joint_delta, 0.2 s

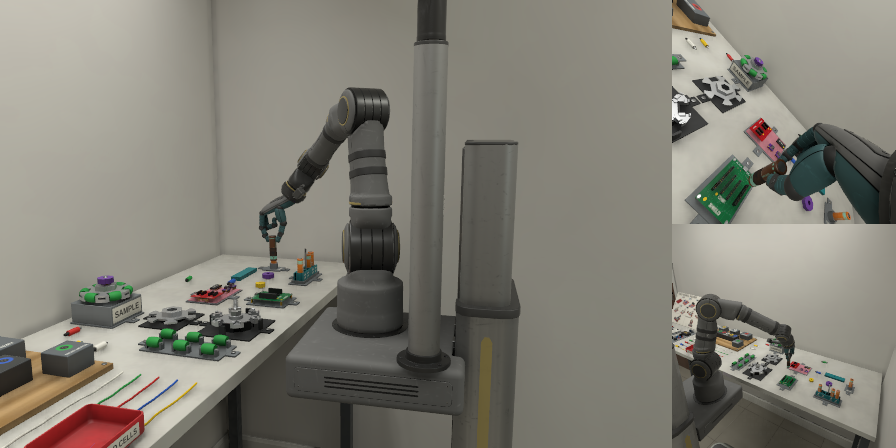R joints 76 3 22 116 40 44 -77, 359 -268 168, 0 0 -100, 100 -5 0, 6, tips 13 26 104, 13 52 105, 6 38 53. Torso joints 493. Base. Camera -132 1060 436, 24 -96 -16, -97 -24 0

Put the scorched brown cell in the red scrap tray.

R497496503504501502502494t500507498i501493498m500500500 B500500500
